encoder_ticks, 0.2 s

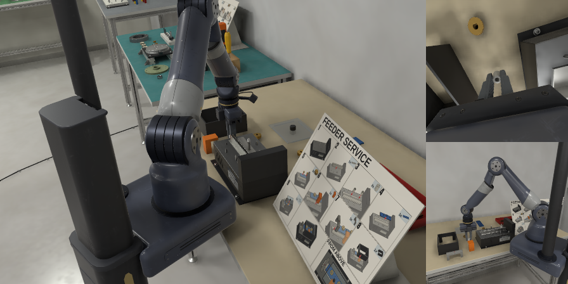R joints -32 52 86 0 42 55, 464 250 889, 0 0 -100, -39 -92 0, 17. Torso joints 582. Base. Camera -449 -792 1629, 54 69 -48, 75 -66 -10
1687,2644,3023,2049,2521,2670,17,582,0,0,2048

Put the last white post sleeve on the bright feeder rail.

1694,2572,3036,2049,2581,2663,0,582,0,0,2048
